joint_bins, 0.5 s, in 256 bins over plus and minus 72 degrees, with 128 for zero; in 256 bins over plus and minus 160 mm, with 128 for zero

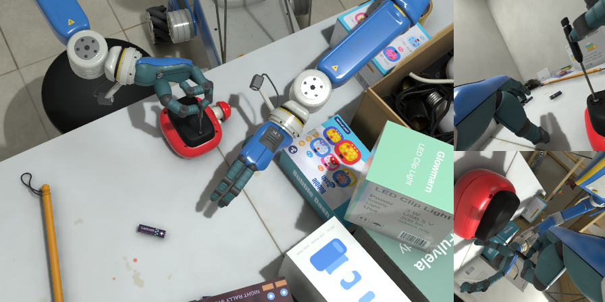R joints -7 76 -12 106 -14 43 -12, 517 -300 138, 91 39 -10, -40 91 -5, 0, tips 16 35 107, 19 52 108, 6 45 63. L joints 66 5 -76 57 -11 -11 99, 626 -288 51, 20 -62 -76, -66 49 -57, 85, tips 15 3 124, 21 -97 125, 4 -97 125. Torso joints 506. Base. Camera 1125 -509 1289, -41 17 -90, 29 96 6

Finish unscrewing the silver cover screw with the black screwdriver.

158 122 110 98 119 177 132 0 128 128 128 128 128 128 128 128 128 128 128 128 128 128 128 128 227 128 128 128 128 128 128 128 128 128 128 128 128 128
